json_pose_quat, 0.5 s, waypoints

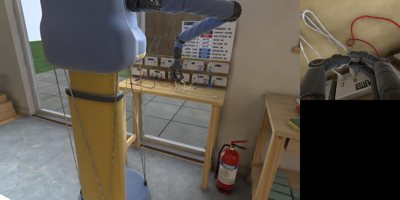R 677 -256 902, 19 1 -98, 50 86 10, 0, tips 0 -9 159, 15 7 161, -15 6 160. Camera -963 -661 1377, 86 34 -37, 38 -93 1
{"arm": {"position": [0.677, -0.256, 0.902], "rotation": [0.090, 0.262, 0.960, 0.030], "gripper": 0.000, "thumb": [0.000, -0.009, 0.159], "index": [0.015, 0.007, 0.161], "middle": [-0.015, 0.006, 0.160]}}

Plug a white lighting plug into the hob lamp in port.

{"arm": {"position": [0.649, -0.237, 0.952], "rotation": [0.083, 0.216, 0.972, 0.027], "thumb": [0.000, -0.003, 0.156], "index": [0.015, 0.003, 0.158], "middle": [-0.015, 0.003, 0.158]}}
